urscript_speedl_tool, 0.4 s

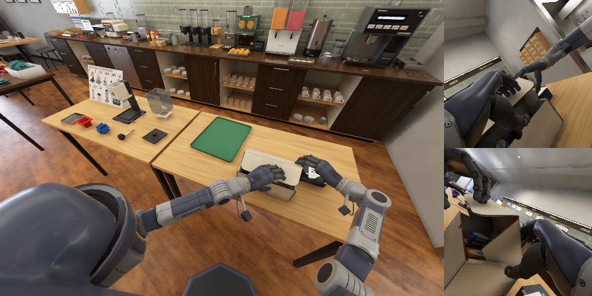R 353 538 391, -47 67 58, -41 -75 52, 69, tips 15 4 124, 21 89 125, 4 89 125, -12 90 122, -28 91 108. L 213 518 316, 69 67 27, -62 74 -25, 55, tips 15 -12 124, 21 -82 125, 4 -82 125, -12 -83 122, -28 -85 109. Base. Camera 680, 0 71 70, 100 0 0

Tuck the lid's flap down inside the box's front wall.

speedl(in_tool([0.010, -0.011, 0.005, 0.00, 0.00, 0.00]), a=5) # right
rq_move(77) # right
set_thumb([0.000, 0.000, 0.000]) # right
set_index([0.000, 0.000, 0.000]) # right
set_middle([0.000, 0.000, 0.000]) # right
set_ring([0.000, 0.000, 0.000]) # right
set_little([0.000, 0.000, 0.000]) # right
speedl(in_tool([-0.027, 0.056, 0.086, 0.00, 0.00, 0.00]), a=5) # left
rq_move(107) # left
set_thumb([0.000, 0.000, 0.000]) # left
set_index([0.000, 0.000, 0.000]) # left
set_middle([0.000, 0.000, 0.000]) # left
set_ring([0.000, 0.000, 0.000]) # left
set_little([0.000, 0.000, 0.000]) # left
set_base([0.000, 0.000, 0.000])
